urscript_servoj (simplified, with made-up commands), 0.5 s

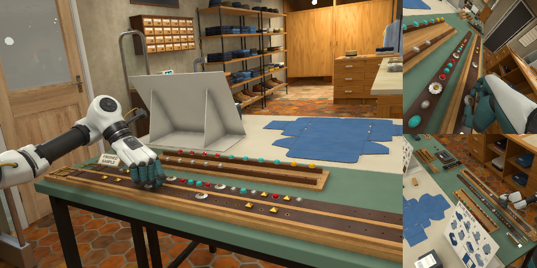R joints 11 20 88 -20 -101 89, 397 -474 22, 0 -5 -100, -13 -99 5, 13, tips 17 27 106, 17 66 108, 6 43 67, -9 41 60, -21 40 54. Torso joints 418. Base. Camera -116 -975 343, 81 52 -27, 52 -85 -10
servoj([0.1944, 0.3555, 1.5426, -0.3562, -1.7693, 1.5619])
rq_move(221)
set_thumb([0.017, 0.027, 0.106])
set_index([0.017, 0.066, 0.108])
set_middle([0.006, 0.043, 0.067])
set_ring([-0.009, 0.041, 0.060])
set_little([-0.021, 0.040, 0.054])
set_torso([0.418])
set_base([0.000, 0.000, 0.0000])

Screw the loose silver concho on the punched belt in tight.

servoj([-0.2209, 0.7360, 1.8518, 0.1490, -1.1078, 0.9726])
rq_move(206)
set_thumb([0.017, 0.023, 0.107])
set_index([0.017, 0.069, 0.108])
set_middle([0.006, 0.043, 0.073])
set_ring([-0.009, 0.041, 0.063])
set_little([-0.021, 0.040, 0.056])
set_base([0.000, 0.000, 0.0003])
